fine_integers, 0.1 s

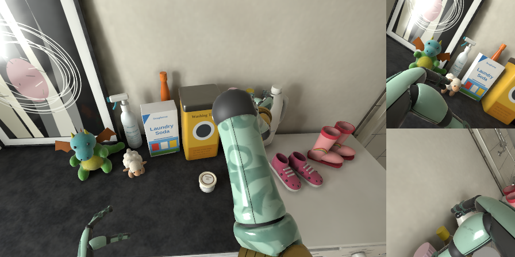R 343 -626 355, 87 -46 -17, -47 -88 0, 81, tips 13 -11 103, 18 90 104, 3 90 105. L 416 -100 171, -7 -96 -26, -100 8 1, 81, tips 13 11 103, 17 -89 104, 3 -90 105. Camera 112 -66 716, 50 -56 -67, -75 -67 0
34326,-62583,35545,21312,-5347,17881,8060,1260,-1073,10316,1751,8959,10390,329,8965,10508,41650,-9953,17104,13370,-14359,10213,8060,1295,1087,10280,1745,-8900,10425,331,-8960,10516

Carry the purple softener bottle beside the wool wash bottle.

34497,-62700,35419,21333,-5359,17865,8060,1274,-1024,10308,1744,8952,10393,337,8970,10483,41768,-10033,17058,13384,-14364,10203,8060,1302,1087,10279,1742,-8922,10419,337,-8979,10514
